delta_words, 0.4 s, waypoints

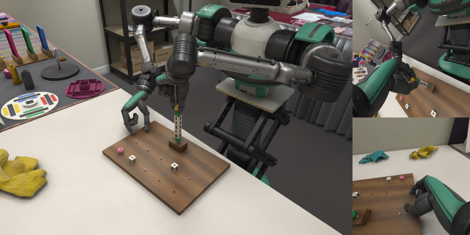R -125 529 691, 28 74 -61, -90 -1 -43, 18, tips 15 23 124, 15 69 125, 7 43 74, -10 40 66, -21 39 59. L 4 390 618, -1 100 0, 23 0 -97, 10, tips 21 -35 124, 24 -63 125, 5 -58 125, -10 -43 56, -22 -42 51. Camera 557, 0 57 82, 100 0 0

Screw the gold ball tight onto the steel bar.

R down 6 tipaway 1 open 2t492499501i499501500m500500500r500500500l500500500 L away 1 cw 22 close 10t492475490i498515494m500510495r500500500l500500500
